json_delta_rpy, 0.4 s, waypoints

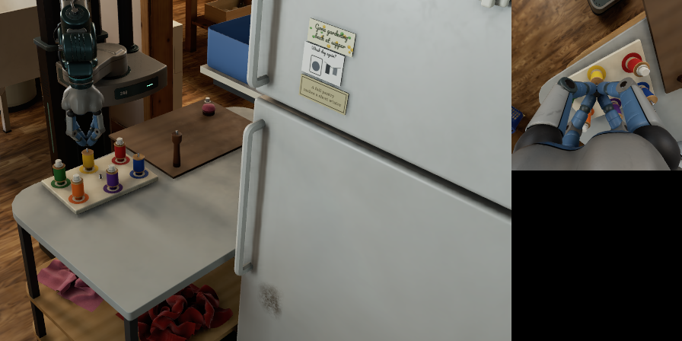R 476 -343 116, 0 0 -100, 96 28 0, 10, tips 0 -14 157, 14 0 157, 0 15 157, -15 0 157. Camera 1808 -1103 988, -57 62 -54, 70 71 7

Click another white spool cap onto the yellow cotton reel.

{"arm": {"position": {"x": 0.0, "y": -0.1, "z": -5.1}, "grip": 0.00, "thumb": {"thumb_x": 0.0, "thumb_y": 5.0, "thumb_z": -2.0}, "index": {"index_x": -9.0, "index_y": 0.0, "index_z": -4.0}, "middle": {"middle_x": 0.0, "middle_y": -11.0, "middle_z": -5.7}, "ring": {"ring_x": 10.3, "ring_y": 0.0, "ring_z": -5.5}}}
